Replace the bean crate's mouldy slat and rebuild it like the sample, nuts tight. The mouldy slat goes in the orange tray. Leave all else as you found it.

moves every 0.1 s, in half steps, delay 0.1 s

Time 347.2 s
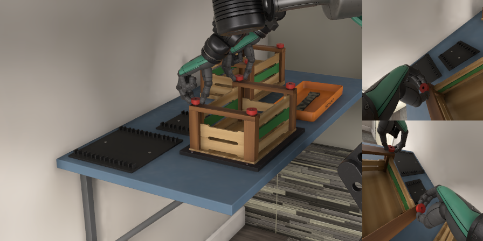C520 R536624692501600500400501505019t515530623i524563624m506564625r491541557l478541552e638550714 L502625638500600500583500444018t516469624i524437625m505436624r490459557l479460552e522548544

R497500500502592501500 L497500500500590500500e500464477
R497500500502578501500r500502499 L497498500500576500500
R499498502501564498500 L497498500501564498500r500499499l500499500
R499498502501560498500 L496498502501560498500
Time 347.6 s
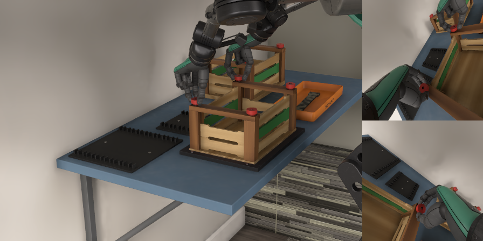C520 R535624691499600500420500560019t514530623i524563624m506564625r490543556l478542551e633555712 L502625637500600499537499407018t516469624i524437625m505435624r490458556l478459551e522542539

R499500502501562498500 L496498502503560500500
R499500502501564498500 L496498502502562501500e504550498
R499498502503564497500 L496498502502564501500e506568505
R499498502503568497500 L495498503503568500500e508568519
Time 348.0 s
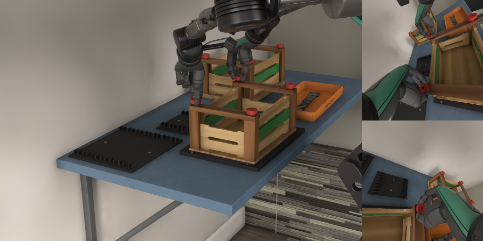C520 R535624691499600500453500588019t515530623i524563624m506564625r490543556l478542551e625558708 L502625637500600500495499400018t516469624i524437624m506435624r490457556l478458551e522545540

R497500503501586498500 L496498502501586498500
R497500503501604498500 L497498503500604500500
R497498503500614497500e426522430 L497498503500612500500
R499498502500612497500 L499498504501610498500
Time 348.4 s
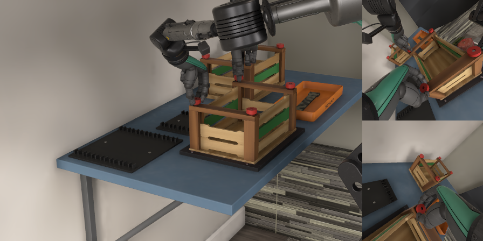C520 R535624691499600500516500599019t514529623i524563624m506564625r490543556l478542551e612563699 L501625637499600500435500424018t516469624i524436625m506435624r490457556l478458551e523556549

R500498500501596498500e442500441 L500498503501596498500t498480493
R503498500501576498500e454480458 L503496503500576500500
R502498501498544499500 L503496503499544502500
R500496500498518499500
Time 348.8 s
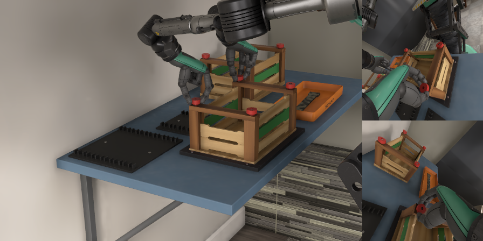C520 R535624691500600501571499571019t513530623i524563624m506564625r490543556l478542551e600563687 L501625637500600502403501476018t516469624i524436625m506435624r490457556l478458551e527557573

R500498500
L500496503498500499500
hold
hold
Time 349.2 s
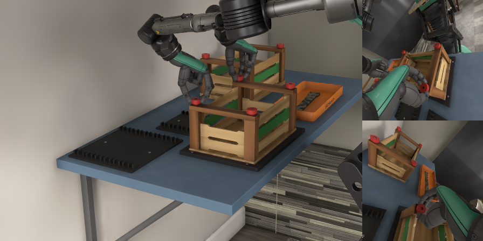C520 R535624692500600501573499568019t513530623i524563624m506564625r490543556l478542551e599563686 L501625637500600501402501479018t515469624i524436625m506435624r490457556l478458551e528557576

R503496500t504516496i499494499m500492497 L503496503t499485495i499507498m500508497
R504496498498498499500t501505499i500498500m500497499 L505496504t499495498i499502499m500503499
R504496498498488499500t500499500i500501500m500501500e504492511 L505496504499488502500t500501500i500499500m500499500
R503498500498472499500m500501500 L505496504499472502500t500501500i500499500
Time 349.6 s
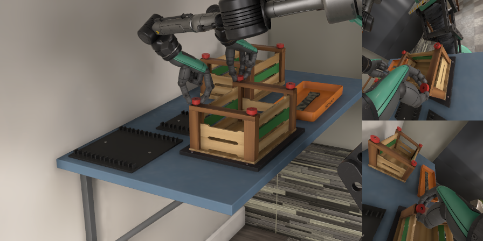C520 R535624691500600501572499569020t514529624i524564625m506565625r490543556l478542551e599563686 L501625637500600501402500478020t516470624i524436625m506435625r490457556l478458551e528557576

R502498501498438499500t499499500i500501500m500502500 L503496503498438499500t500501500i500498500m500498500
R501498498498406499500t499499500i500502500m500503500 L500498500498406499500t499501500i500498500m500497500
R504498498498392499500t499495500i500506500m500506500r500499501l500499501e558472568 L500498497500390500500t499505500i500494500m500494500r500501501l500501501e483496368
R504500498498390499500t501494500r500499502l500500503 L503498497501388498500t500506500m500496500r500503503l500500503
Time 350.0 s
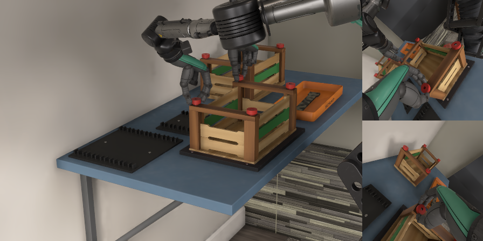C520 R535624692500600501529499596025t513526624i524566625m506567625r490543556l478542551e605560694 L501625638500600500425499434025t515473624i524433625m506432625r490457556l478458551e525558561

R504500498497400500500t501495500i500505500r500498506l500499504 L504498498501396498500r500502506l500501504
R501500498497410500500m501502500r500499504l501497504e562476547 L503500500500406500500m501499500l501503504e501472432
R500500500497418500500t501500500r500498506l501498504 L500500500500416500500i500499501m501499501r500500503l501502505
R500498500499424502500r500499505l501499504 L501500498501424498500r500500502
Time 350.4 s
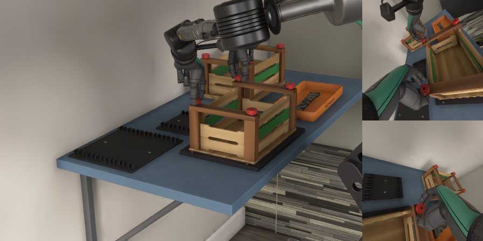C520 R536624691501600500466500594035t514521624i524571625m506572625r490541560l478540555e618555706 L502625638500600499480499402035t515478624i524429625m506429625r490460561l478460555e523554541

R500498500499430502500 L503500500501428498500r500500502
R500498500499432502500e546480522 L503498500500430500500r500500502l500500502
R500498500497426500500r500500501l500500501 L500498500500424500500r500500502e503510497
R502500501497420500500 L499498502502418501500r500500502
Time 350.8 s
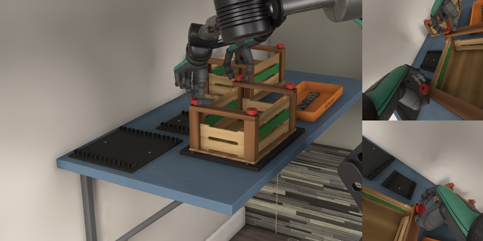C520 R536623691500600501419500558036t515521624i524572625m507572625r490540565l479539559e629551711 L502624637501600500538499408036t515479624i524428626m507428626r490460564l479461559e523549536

R502500501497420500500e533476514 L499500502502418501500r500500502
R500500503497426500500 L497498503502424501500
R497498503497432500500 L497500500500428500500
R499500502499434502500e497482500 L498500499498430499500e498514547
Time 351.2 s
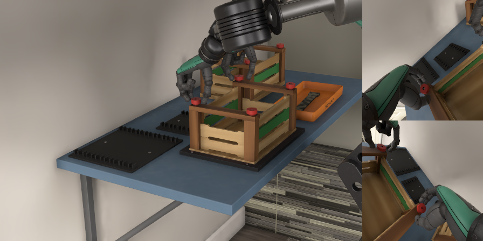C520 R536624691501600500400501506036t515521624i524572625m507572625r490540566l479539560e636546714 L502624638500600501581501442036t515479624i524428626m507428626r490460566l478461560e524554539

R499498502499434502500 L500500500498432499500
R499498502499436502500 L500500500497434500500
R498500499499436502500e492542494 L501502498498434499500
R498500499500426500500e486564486 L500500500498428499500
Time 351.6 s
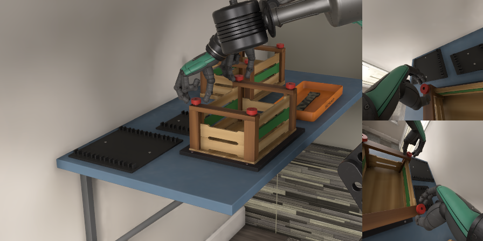C520 R536624692501600500408501461036t515521624i524572625m507572625r490540566l479539560e635545714 L502624638500600501599500487036t515479624i524428626m507428626r490460566l478461560e524558549

R500500500500412500500 L500502500498414499500
R500498500499400502500 L500500500498402499500e519522588
R500498500499392502500 L500502500498392499500
R500500500499388502500 L500500500498388499500
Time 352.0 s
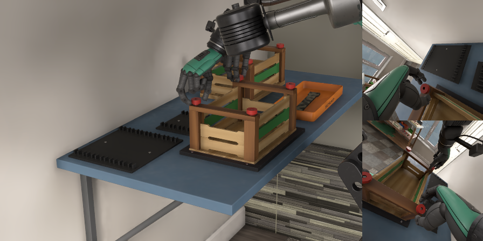C520 R536624692500600501450501413036t515521624i524572625m507572625r490540566l479539560e628556710 L502624638500600501587500549036t515479624i524428626m507428626r490460566l478461560e526562564

R498500499500388500500 L503500500500390497500e534506589
R498498499500402500500 L503500500500404497500e525482574
R498496499501442498500 L500496500498444499500
R502498501
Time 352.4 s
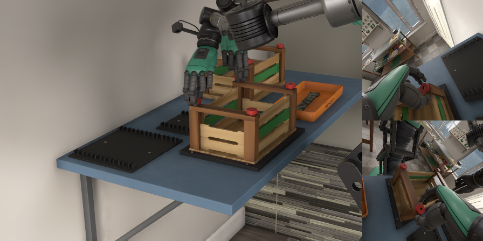C520 R536624691500600499520499402036t515521624i524572625m507572625r490540566l479539560e606557696 L502625638500600501532499595036t515479624i524428626m507428626r490460566l478461560e533563581

L501498498
hold
hold
hold
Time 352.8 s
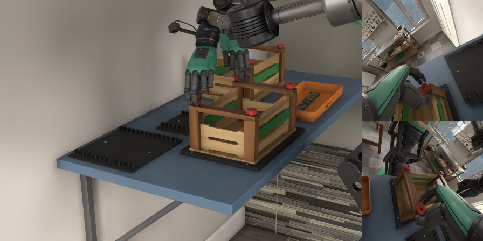C520 R536624691501600500523500403036t515521624i524572625m507572625r490540566l479539560e603557693 L502624638500600500530500595036t515479624i524428626m507428626r490460566l478461560e534563583

L501502498
hold
hold
hold
